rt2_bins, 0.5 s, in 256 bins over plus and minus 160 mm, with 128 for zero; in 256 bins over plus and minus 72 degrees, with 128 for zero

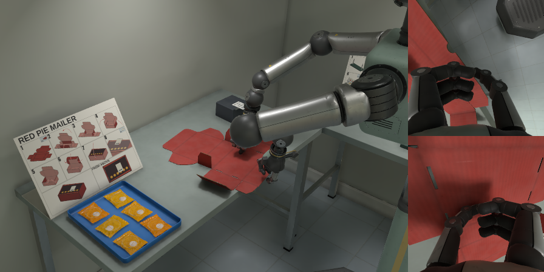R 586 -36 15, 0 35 -94, -1 94 35, 0, tips 0 2 143, 23 11 108, 0 11 108, -23 11 108. L 399 81 21, 20 -16 -97, -75 61 -25, 0, tips 0 0 145, 23 -11 108, 0 -11 108, -23 -11 108. Base. Camera -124 1383 1051, 46 -72 -52, -84 -55 2

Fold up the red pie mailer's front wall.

0 128 128 128 128 128 128 203 128 127 128 128 128 128 128 128 128 128 128 128 134 129 108 128 128 128 255 128 128 128 128 128 128 128 128 128 128 128 128 128 128 128
